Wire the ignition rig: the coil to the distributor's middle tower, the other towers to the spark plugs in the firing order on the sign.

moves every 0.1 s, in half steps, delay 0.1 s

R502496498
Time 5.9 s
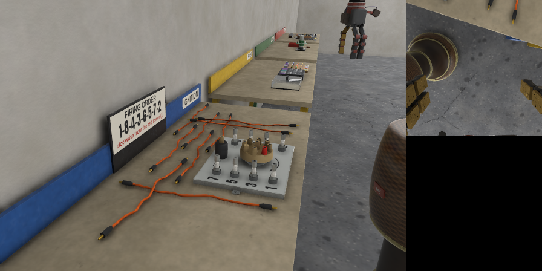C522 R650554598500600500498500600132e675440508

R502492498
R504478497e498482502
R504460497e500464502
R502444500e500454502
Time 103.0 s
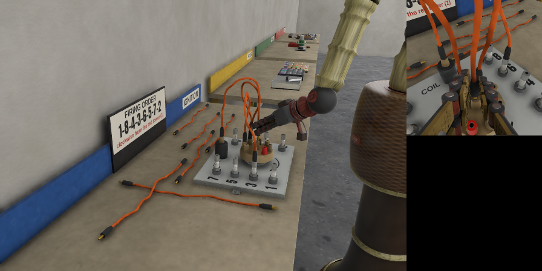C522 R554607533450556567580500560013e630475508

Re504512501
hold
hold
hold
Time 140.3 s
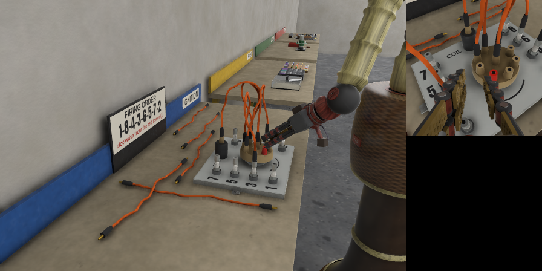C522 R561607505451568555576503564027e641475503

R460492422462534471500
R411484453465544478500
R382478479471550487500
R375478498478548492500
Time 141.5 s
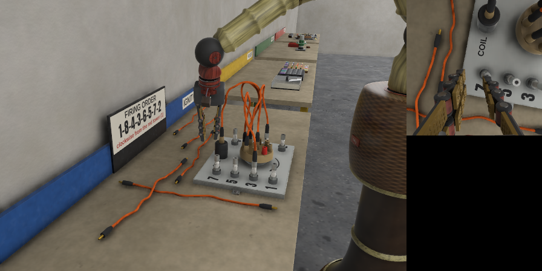C522 R507604514502597523599501489027e598487516

R463520622481510506500
R465522623483510505500
R465520621483510505500
R467520621482510504500
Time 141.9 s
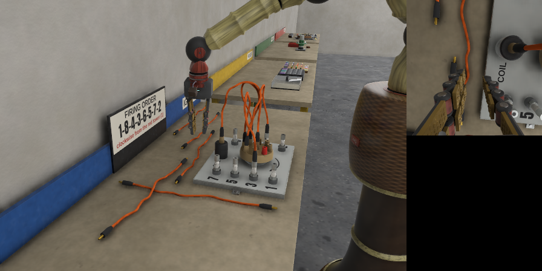C522 R499609540500600509598501481027e593490533

R467520623482510504500
R467520623483508505500
R467522623483508505500
R468526615483510505500
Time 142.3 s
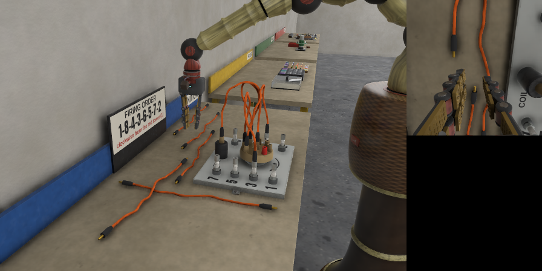C522 R491614565498600496597501475027e588499550

R475540589487508505500
R485552556491504504500
R492550522496502503500
R498536502
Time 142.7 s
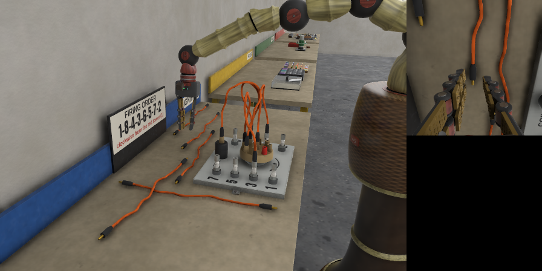C522 R486624582496599486595500470027e584514564

R503516493
R505502495
Re493532497
hold
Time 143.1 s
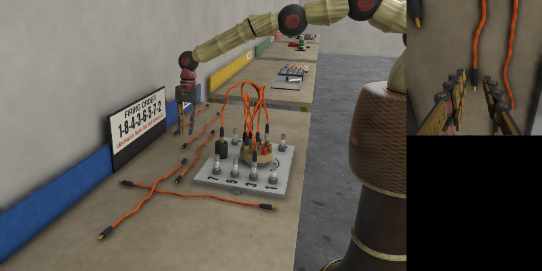C522 R486627582495599487595501470027e584518565

hold
hold
hold
R503494495
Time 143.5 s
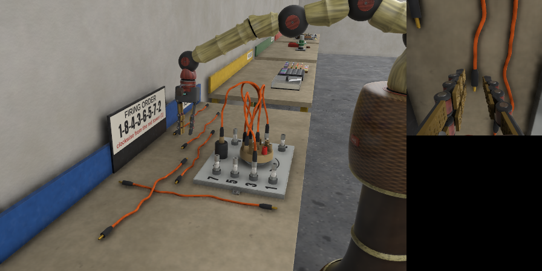C522 R486628582495599487595501470027e584519565

R505494493
R505494493
hold
hold
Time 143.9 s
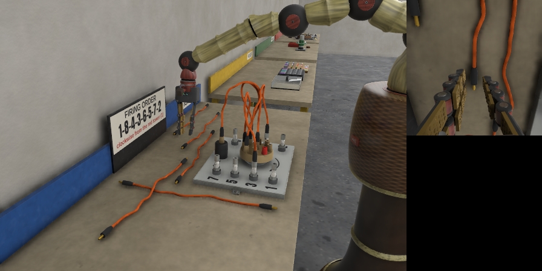C522 R486627581495599487595501470027e584518565

R504498497
R504512497500502500500
R503530495500504500500
R503544493500506500500
R500546492500506500500
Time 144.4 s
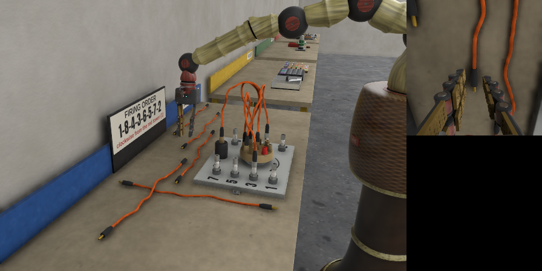C522 R486632581495599487595500468027e583523564

R501536494
R503524495500502500500
R504508497
hold
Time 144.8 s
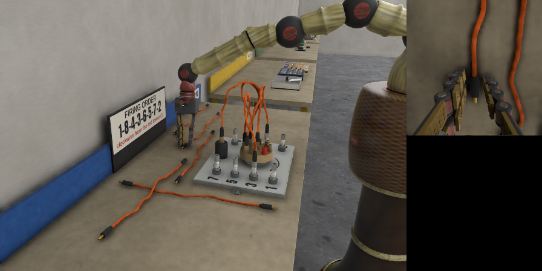C522 R485639580496599487594500466027e582528564

hold
R504496497
R504496497500500502473
hold
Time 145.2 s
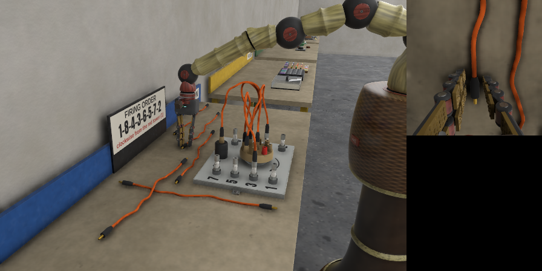C522 R485640580495599487594500466027e582528564

hold
hold
hold
hold
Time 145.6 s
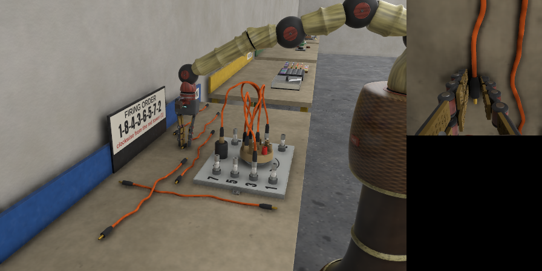C522 R485640580495599487594500466015e583528564

hold
hold
hold
hold
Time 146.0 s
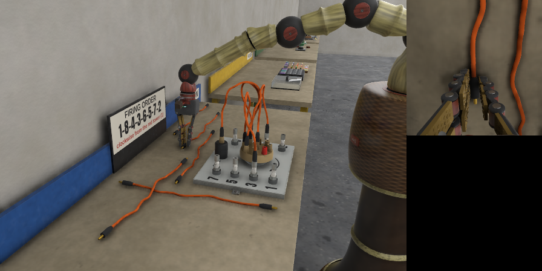C522 R485640580495599487594501466013e583528564

hold
hold
R504472499
R506446499
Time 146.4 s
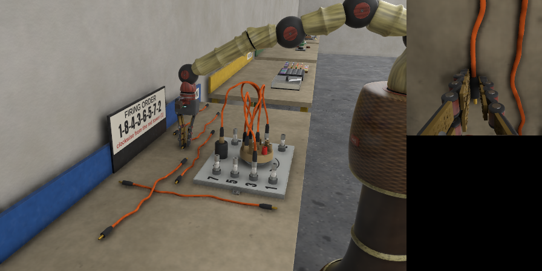C522 R485640580495599487594501466013e583528564

R507414505501494504500
R516404509502488510500
R520400518504480518500
R525410526502474522500
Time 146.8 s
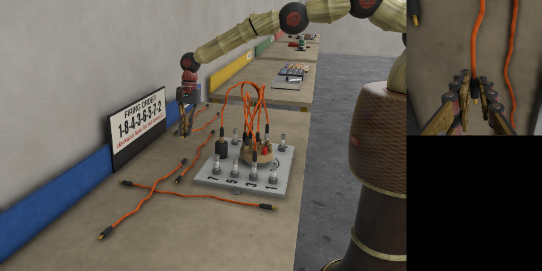C522 R486626581491599488595505469013e586513564

R529414533503468526500
R533410540506462531500
R540402547507458537500
R549402551508458539500
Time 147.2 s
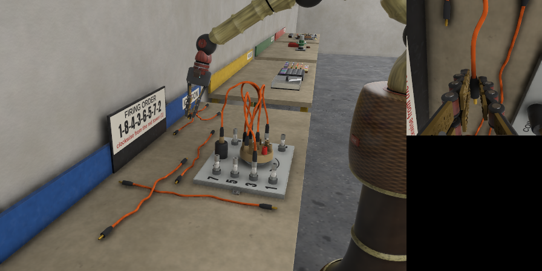C522 R492608588475596487597524492013e598491567

R556408554508460541500
R560418557511464543500
R565428562513468544500
R574438565515472546500
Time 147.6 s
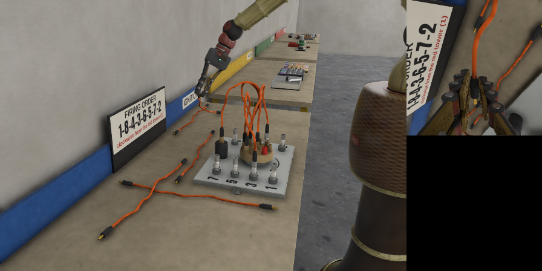C522 R505587601448584483581555523013e624475572

R580446566516476548500
R587456568516482550500
R590462572516484552500
R591470569519484553500
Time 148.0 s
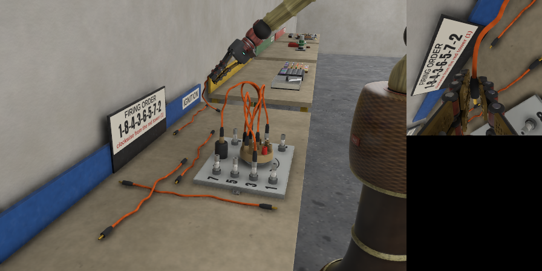C522 R520578614428567482557572539013e641476572

R587474560519484555500
R578484542521482555500
R565496520523478553500
R547508491524474550500
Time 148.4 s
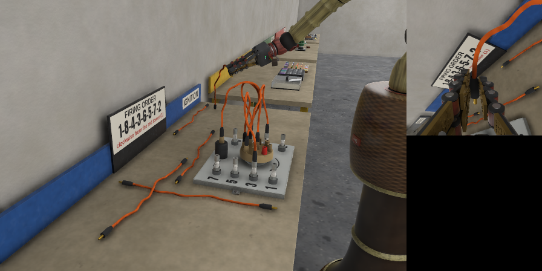C522 R538573626410538480522581555013e653483577

R533518463526472548500
R518528435529472545500
R507538415531470545500
R496546397533468542500
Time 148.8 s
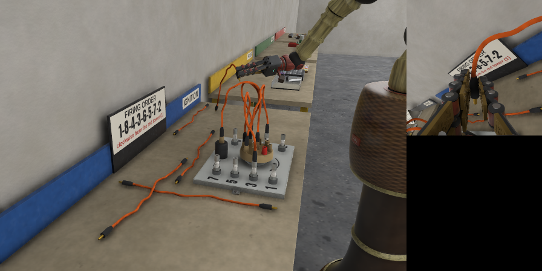C522 R545577621406512468485570570013e652493585

R488550390535466540500
R486550387536468538500
R488554388538468535500
R492566398540468529500
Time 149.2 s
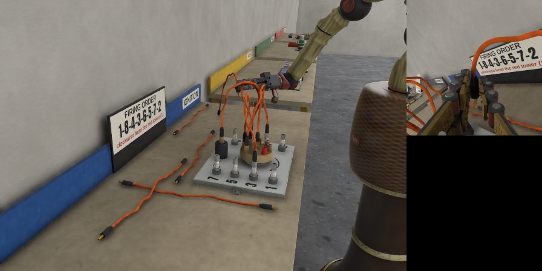C522 R542588600415496448452542577013e644508587

R493574416545470520500
R496574440543478510500
R498564462539484502500
R501546475530490498500
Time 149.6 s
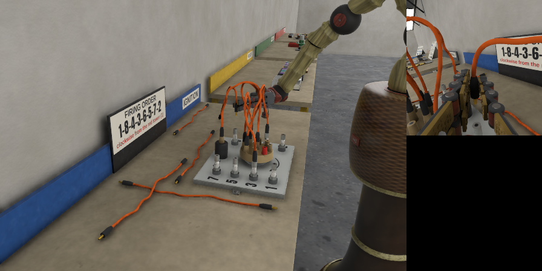C522 R540603582427502431432510572013e637519585

R501528485520492498500
R502514491510496498500
Re458464533
hold
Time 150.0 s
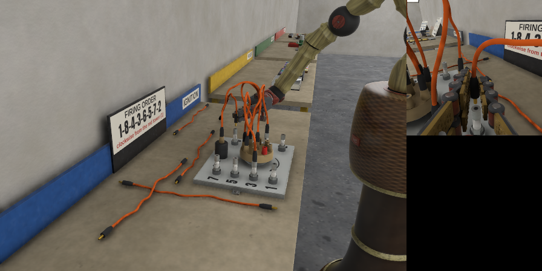C522 R540611579432514428428500569013e635520584

hold
hold
R501502496502500500500
R501508496504500499500
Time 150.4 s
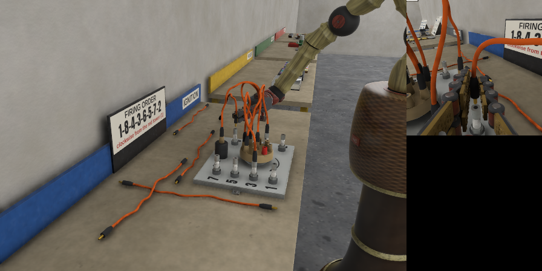C522 R540611579432514428428500569013e635520584

R501512496
R502510498
R502510498
R502510500
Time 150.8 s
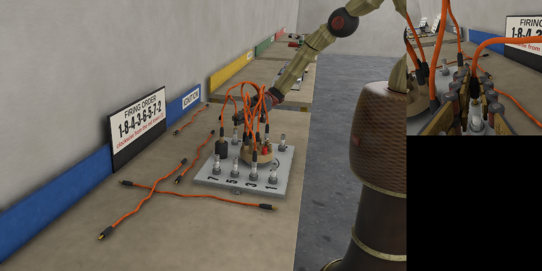C522 R539614578432515428428500569013e635521584

hold
hold
hold
R501510496502500498500
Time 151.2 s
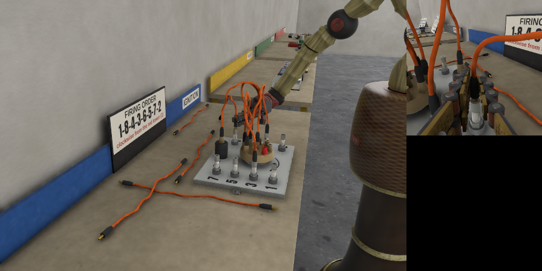C522 R540615579432515428428500569013e634522585

R501520494
R501518496
R501516494
R501518494
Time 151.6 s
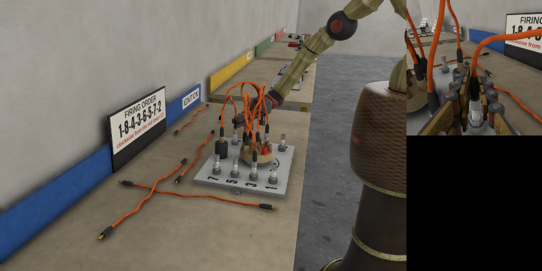C522 R540616579432514428427500569013e633525585

R501516494
R501514494
R501516494504502497500
Re463476528
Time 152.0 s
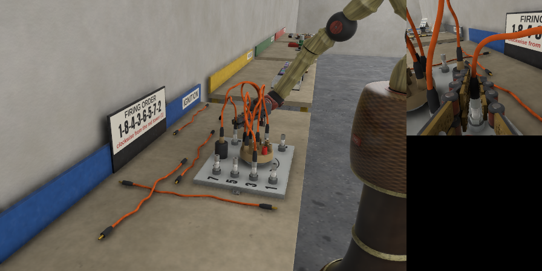C522 R539617579432515428427500569013e633525585

R501518494
Re463478528
hold
R501506496504500497500
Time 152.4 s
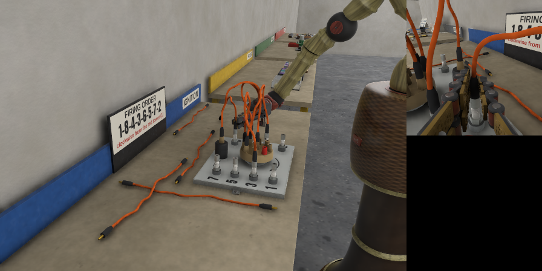C522 R539617579432514428428500569013e633525585

R503494495502500498500
R504492497
hold
hold
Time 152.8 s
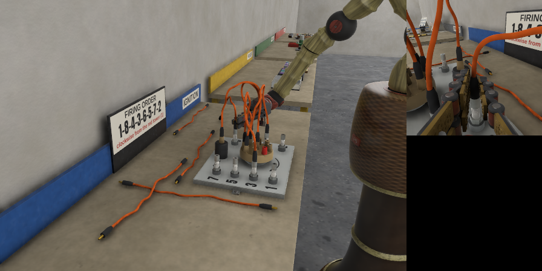C522 R539617579432516428427501569013e634524585

hold
R504492497500500502514
hold
hold
